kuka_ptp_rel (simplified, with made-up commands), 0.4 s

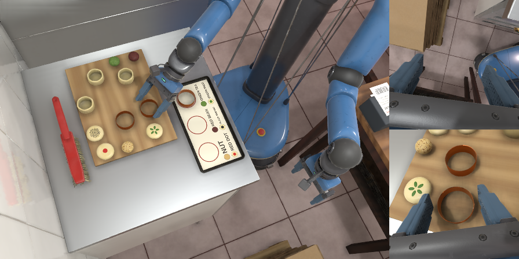R joints -6 -4 103 -14 -53 -161, 575 -203 940, 74 -11 -67, -15 -99 0, 72. L joints 16 12 105 0 -109 135, 503 333 981, 12 3 -99, -49 -87 -9, 94. Torso joints 776. Base. Camera 955 122 1986, -36 -14 -92, -58 81 10

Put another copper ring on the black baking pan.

R: PTP_REL {A1 0.07, A2 0.04, A3 -0.47, A4 -0.04, A5 0.43, A6 0.02}
R: GRIP(55.4)
L: PTP_REL {A1 -0.03, A2 0.05, A3 -0.09, A4 -0.01, A5 0.02, A6 0.02}
